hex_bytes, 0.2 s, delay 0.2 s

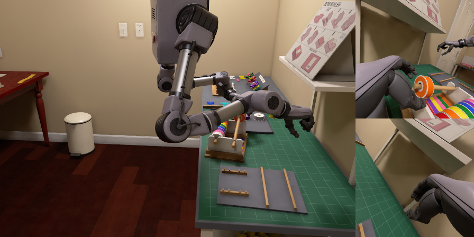R 449 453 996, 42 91 7, 82 -41 40, 30, tips 15 24 124, 22 69 125, 5 69 126, -11 40 66, -27 38 59. L 313 538 1399, -15 56 -82, -91 26 34, 65, tips 15 -6 125, 24 -85 125, 5 -85 126, -12 -42 57, -28 -39 52. Base. Camera 670, 0 38 93, 100 0 0

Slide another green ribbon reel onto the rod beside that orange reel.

800800800800800800B1280080080080080080080080080080080080080080080076E86877C7816598A73BE80080080080080080080080080080280A8317F97FD80F800800800
